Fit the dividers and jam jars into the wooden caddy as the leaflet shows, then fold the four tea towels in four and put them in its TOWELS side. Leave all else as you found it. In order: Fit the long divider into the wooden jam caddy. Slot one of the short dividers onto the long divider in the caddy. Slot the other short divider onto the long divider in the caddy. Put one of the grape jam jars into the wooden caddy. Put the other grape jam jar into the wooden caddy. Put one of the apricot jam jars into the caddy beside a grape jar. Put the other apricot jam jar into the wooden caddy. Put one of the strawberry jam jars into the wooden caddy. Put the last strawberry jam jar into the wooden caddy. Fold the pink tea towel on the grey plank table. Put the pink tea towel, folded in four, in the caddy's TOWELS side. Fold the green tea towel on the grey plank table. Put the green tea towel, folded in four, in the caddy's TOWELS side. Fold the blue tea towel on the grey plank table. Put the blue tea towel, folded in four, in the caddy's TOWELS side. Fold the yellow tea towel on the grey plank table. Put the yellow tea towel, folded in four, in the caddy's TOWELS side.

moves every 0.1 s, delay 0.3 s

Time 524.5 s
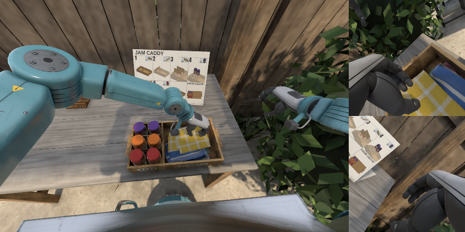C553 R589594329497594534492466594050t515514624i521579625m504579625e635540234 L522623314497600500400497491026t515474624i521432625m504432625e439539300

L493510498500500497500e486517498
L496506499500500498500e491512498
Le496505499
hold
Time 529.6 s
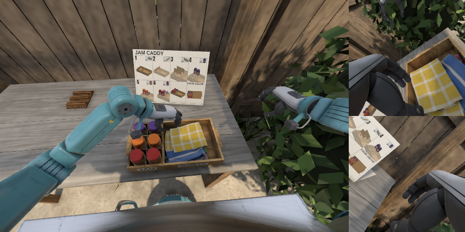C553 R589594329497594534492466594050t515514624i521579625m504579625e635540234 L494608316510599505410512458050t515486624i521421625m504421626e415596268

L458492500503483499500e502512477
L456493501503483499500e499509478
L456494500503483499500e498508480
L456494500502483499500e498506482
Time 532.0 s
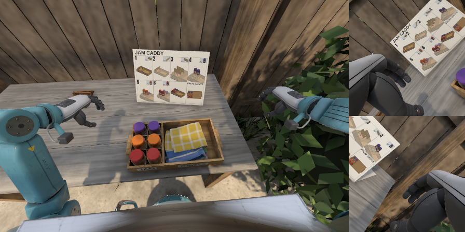C553 R589594329497594534492466594050t515514624i521579625m504579625e635540234 L428594318505597526481526405050t515486624i521421625m504421626e422611240

hold
hold
hold
hold
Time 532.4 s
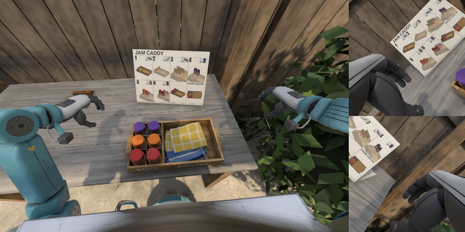C553 R589594329497594534492466594050t515514624i521579625m504579625e635540234 L428594318505597526481526405050t515486624i521421625m504421626e422611240

done
